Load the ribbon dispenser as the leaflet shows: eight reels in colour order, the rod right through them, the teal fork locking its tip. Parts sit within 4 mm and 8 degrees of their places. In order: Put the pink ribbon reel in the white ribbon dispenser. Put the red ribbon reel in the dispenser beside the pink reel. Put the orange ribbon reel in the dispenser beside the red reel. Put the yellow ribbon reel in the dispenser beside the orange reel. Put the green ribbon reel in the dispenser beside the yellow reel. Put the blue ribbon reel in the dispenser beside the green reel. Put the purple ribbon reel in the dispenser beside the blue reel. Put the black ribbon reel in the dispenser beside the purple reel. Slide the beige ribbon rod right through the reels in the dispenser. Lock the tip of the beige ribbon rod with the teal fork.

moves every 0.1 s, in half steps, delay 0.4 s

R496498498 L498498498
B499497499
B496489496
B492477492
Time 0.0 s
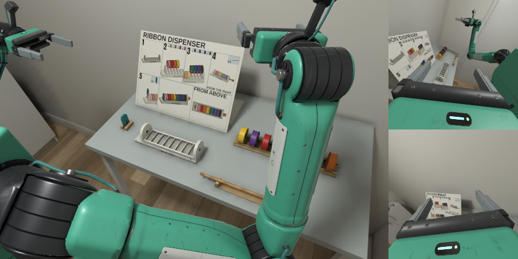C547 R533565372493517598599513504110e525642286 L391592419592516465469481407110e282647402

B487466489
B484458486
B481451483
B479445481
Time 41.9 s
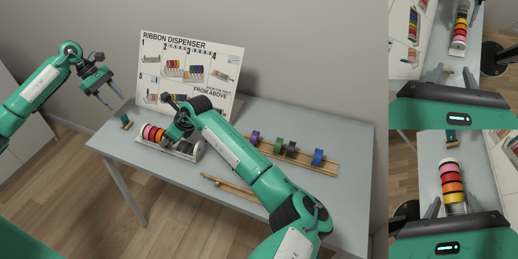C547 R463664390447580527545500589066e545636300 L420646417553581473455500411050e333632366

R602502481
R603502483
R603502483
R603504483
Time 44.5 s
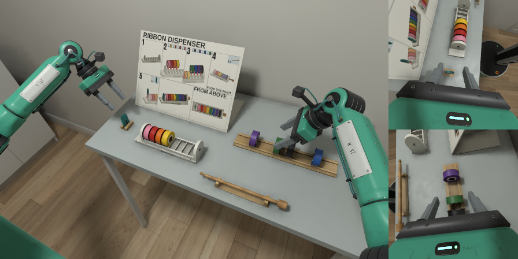C547 R555659377448581526545500589075e575624270 L420646417553581473455500411050e333632366

R498524498
R500512498500502500471
R500504498
hold
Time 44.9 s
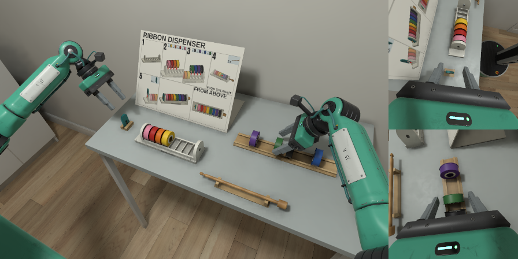C547 R555668377447581526545500589075e574627270 L420646417553581473455500411050e333632366

hold
hold
hold
hold
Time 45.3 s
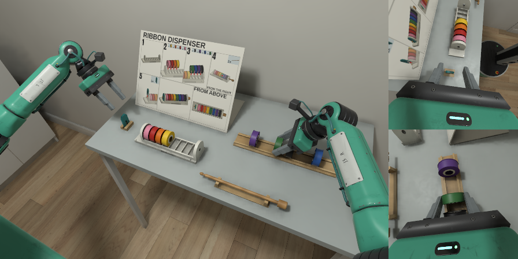C547 R555670377448581527545500589055e573629270 L420646417553581473455500411050e333632366

hold
R500488498
R500470498
R498446498
R494424498
R472424500
R442440504
R415464508500498500500
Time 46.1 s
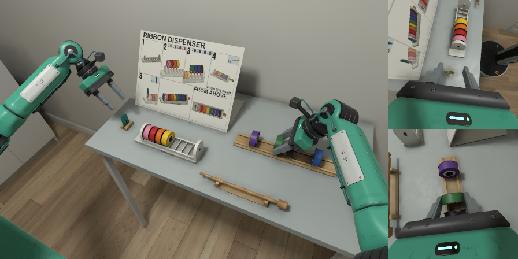C547 R555667377448581527546500589055e574628270 L420646417553581473455500411050e333632366

R403484510
R403496510
R401500509
R399500509
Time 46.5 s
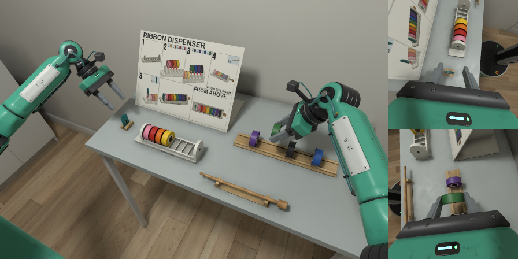C547 R548653378448581527546500589055e575623271 L420646417553581473455500411050e333632366

R399500509
R401500509
R401500509
R401498509
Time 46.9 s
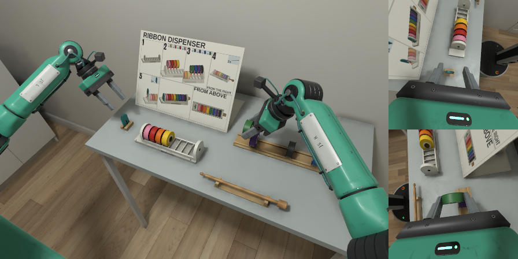C547 R527651380448581526545500589055e572625276 L420646417553581473455500411050e333632366

R401498509
R403498508
R401500507
R409510508
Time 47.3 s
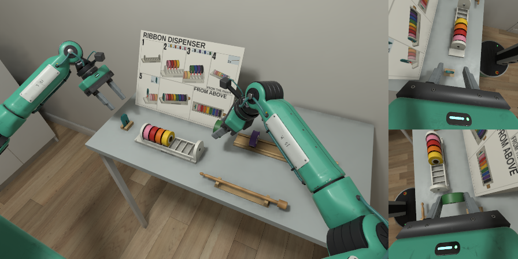C547 R504652383448581526545500589055e566627284 L420646417553581473455500411050e333632366

R421530507
R444542504
R472542502
R490536499
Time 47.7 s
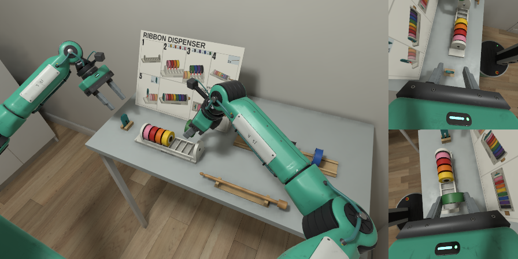C547 R482652385448581526545500589055e557628293 L420646417553581473455500411050e333632366

R498524496
R500514496
hold
hold
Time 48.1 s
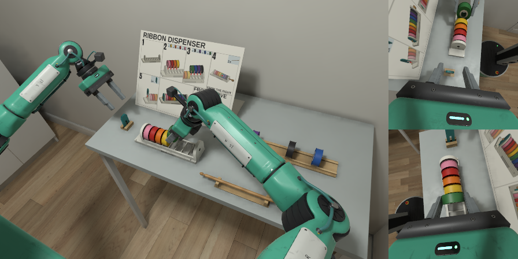C547 R469661387448581526545500589055e550632298 L420646417553581473455500411050e333632366

hold
hold
hold
R500500498
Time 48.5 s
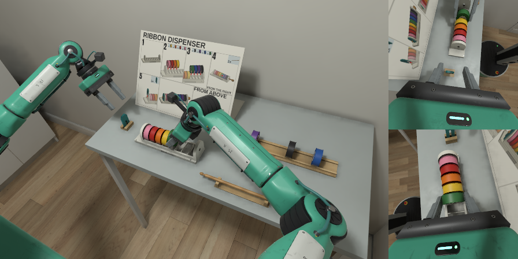C547 R469665387448581526545500589055e550634297 L420646417553581473455500411050e333632366

R500504498
R500508498
R500508498
R500506498
R500506498
R500508498
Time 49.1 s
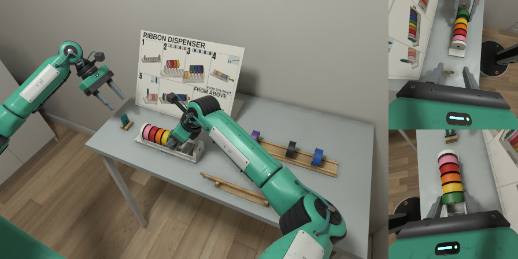C547 R469666387448581526545500589055e550635297 L420646417553581473455500411050e333632366

R502508498
R502504498
hold
R500500496
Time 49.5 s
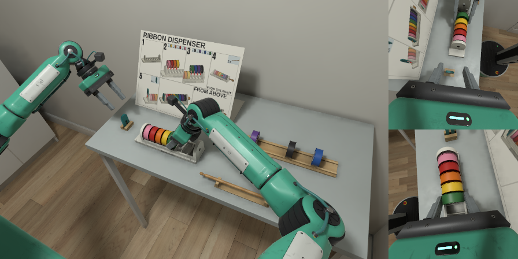C547 R468668387448581526545500589055e549636297 L420646417553581473455500411050e333632366

hold
hold
R500500498500500500514
R500500498500500500511
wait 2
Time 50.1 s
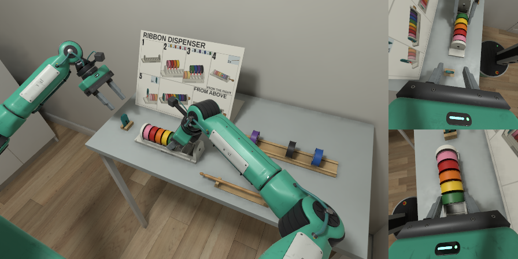C547 R469669387448581526545500589055e549636296 L420646417553581473455500411050e333632366

R500486496
R500466496
R512448495
R531434492
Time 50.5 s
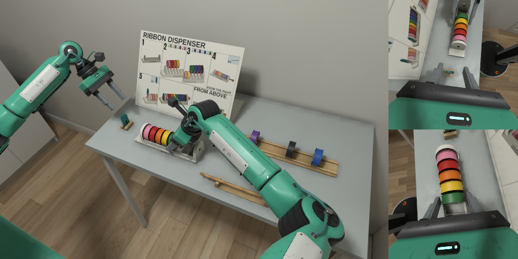C547 R468669387448581526545500589065e549636296 L420646417553581473455500411050e333632366

R555444486500500500509
R582472479
R596494476
R602500477
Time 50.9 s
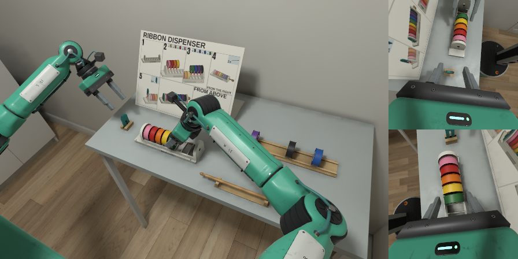C547 R469663387448581526545500589066e550633297 L420646417553581473455500411050e333632366

R604502475
R600504475
R602502477
R602502477
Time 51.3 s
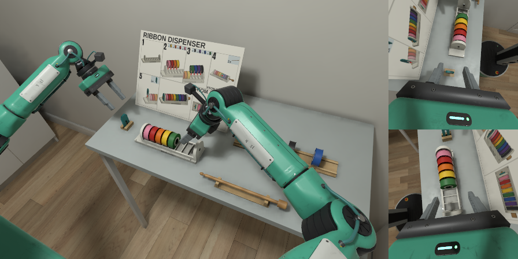C547 R486655384448581527545500589075e560629290 L420646417553581473455500411050e333632366

R602502477500500498500
R602504475
R602502475
R600502477
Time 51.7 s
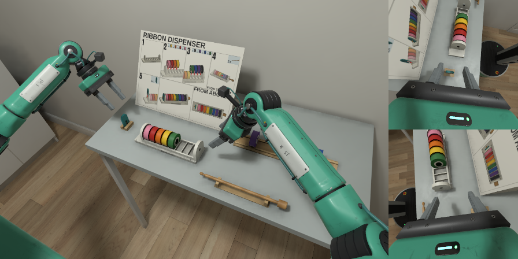C547 R508656379448581527545500589075e569628278 L420646417553581473455500411050e333632366

R600504477498500500500
R600502477
R600502477
R600502475500500498500
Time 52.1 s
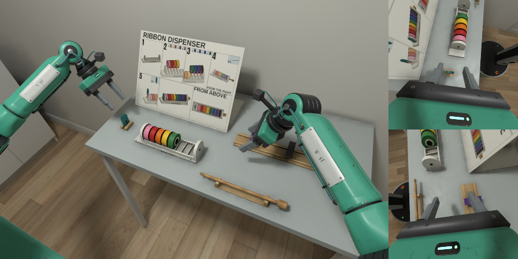C547 R531657374448581527545499589075e575626268 L420646417553581473455500411050e333632366

R598502474
R594502478
R581502481
R561500484
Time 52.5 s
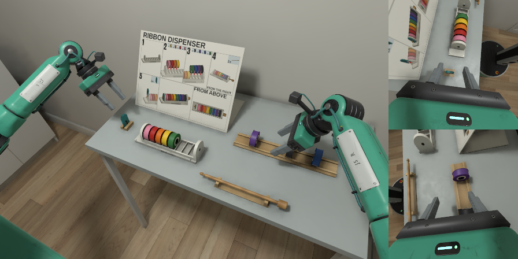C547 R554658369448581526545500589075e578624262 L420646417553581473455500411050e333632366

R541500489
R527498492
R514498495
hold
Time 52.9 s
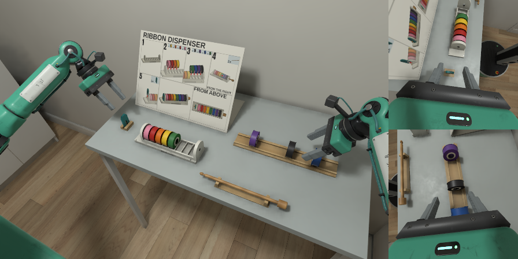C547 R575659365448581526545500589075e580621260 L420646417553581473455500411050e333632366

hold
hold
hold
hold
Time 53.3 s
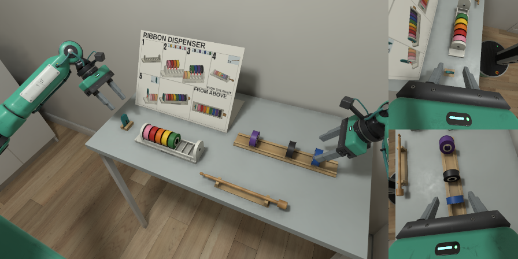C547 R582659363448582526545500589075e580620261 L420646417553581473455500411050e333632366

R498508498
R500526498
R500538498
R498542500
R498536500
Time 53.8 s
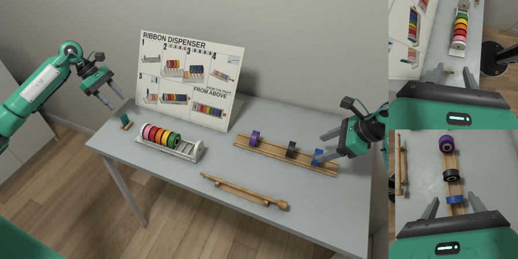C547 R582659363449582526545500589075e580620261 L420646417553581473455500411050e333632366

R498524498
R498512498500500500471
R500504498
hold
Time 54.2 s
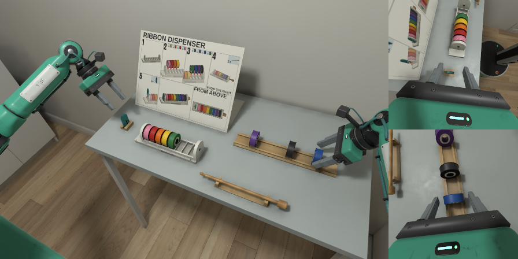C547 R582668364448582526545500589075e579623261 L420646417553581473455500411050e333632366

hold
hold
hold
hold
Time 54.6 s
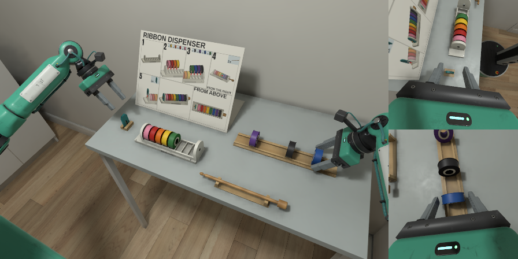C547 R582670364448582526545500589075e579625261 L420646417553581473455500411050e333632366

hold
hold
hold
R498488498
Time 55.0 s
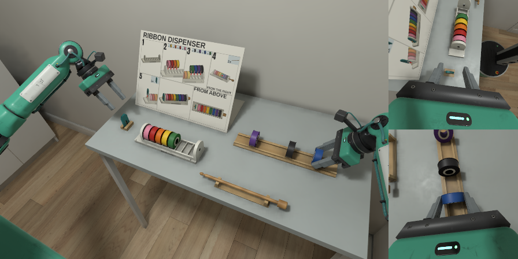C547 R582670364448582526545500589055e579625261 L420646417553581473455500411050e333632366

R498468498
R496446498
R492424499
R474424502
R443440508
R417464515
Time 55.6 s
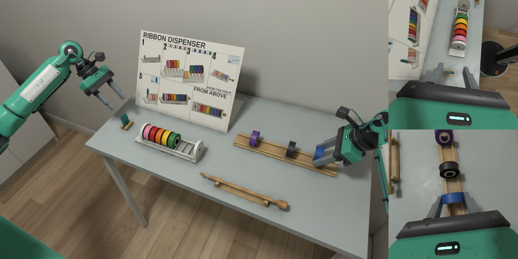C547 R582666364449582526545500589055e579623261 L420646417553581473455500411050e333632366

R405484518
R401496517
R403500518
R401500517
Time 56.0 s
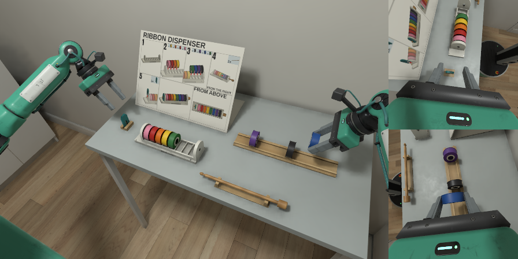C547 R573652365449582526545500589055e581619260 L420646417553581473455500411050e333632366

R401498517
R401498517
R403500518
R401500517
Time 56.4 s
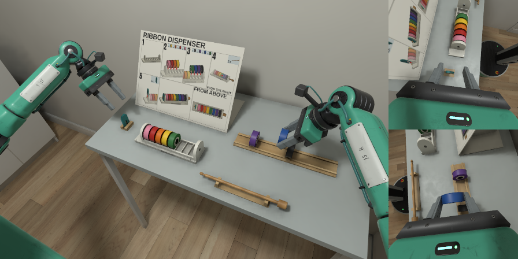C547 R551651369449582526545500589055e579621263 L420646417553581473455500411050e333632366

R403498518
R403498518
R401498517
R403498516
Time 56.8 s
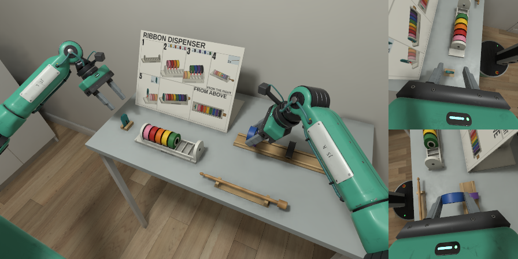C547 R529652374449582526545500589055e576624269 L420646417553581473455500411050e333632366

R403500516
R403500518
R403500518
R409508516
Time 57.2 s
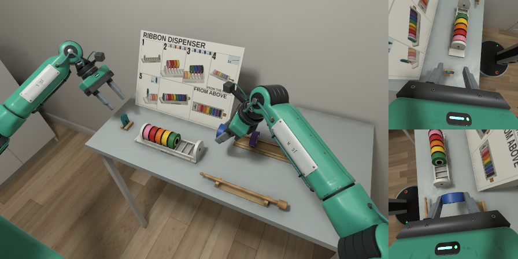C547 R507652378449582525545500589055e570626278 L420646417553581473455500411050e333632366

R423528511
R445542508
R470544504
R490536499
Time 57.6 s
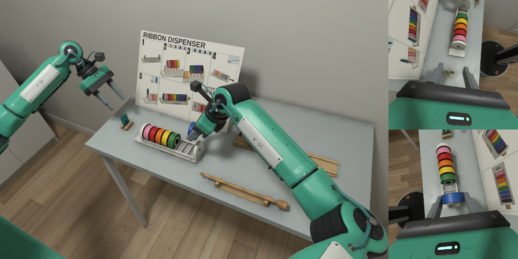C547 R485653382449582525545500589055e561627289 L420646417553581473455500411050e333632366

R498526498
R500514496
R500504496
hold
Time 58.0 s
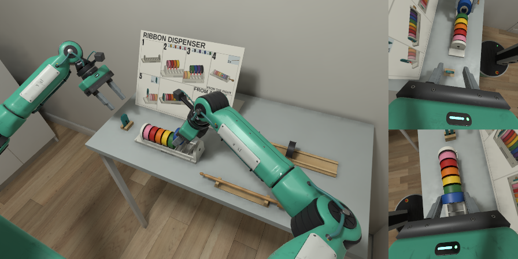C547 R475661384449582525545500589055e554632294 L420646417553581473455500411050e333632366

hold
hold
hold
R500500498
R500504498
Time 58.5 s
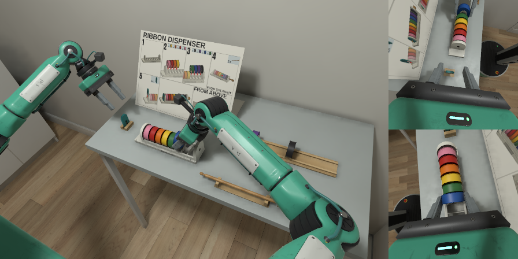C547 R474665384449582526545500589055e554634294 L420646417553581473455500411050e333632366

R500506498
R500506498
R500508496
R502508496
R502508498
R500506498
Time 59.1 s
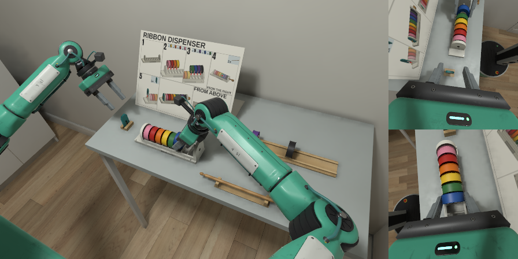C547 R474666384449582526545500589055e553634294 L420646417553581473455500411050e333632366

R500504498
hold
hold
R500498496
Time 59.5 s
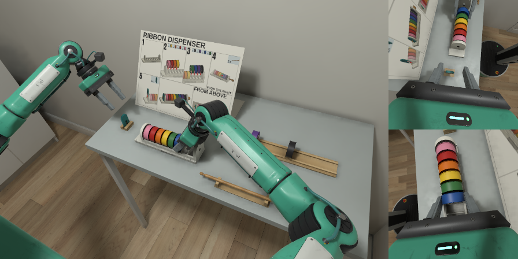C547 R474668384449582526545500589055e553635293 L420646417553581473455500411050e333632366

hold
R500498498500500500514
R502498498500500500511
hold
hold
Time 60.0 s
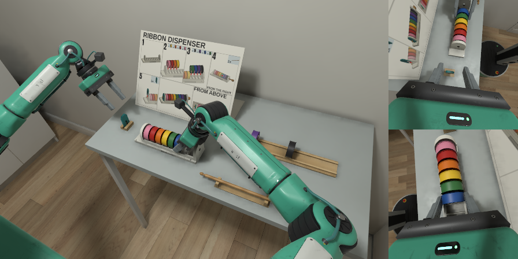C547 R474669384449582526545500589055e553635293 L420646417553581473455500411050e333632366

R500488496
R500470498
R508450499
R522436497
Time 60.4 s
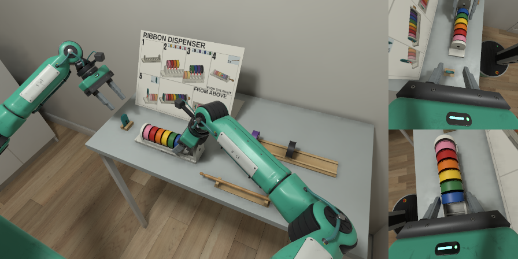C547 R474669384449582526545500589066e553635293 L420646417553581473455500411050e333632366

R546446497502500500509
R574470499
R594494500
R600502501500500502500
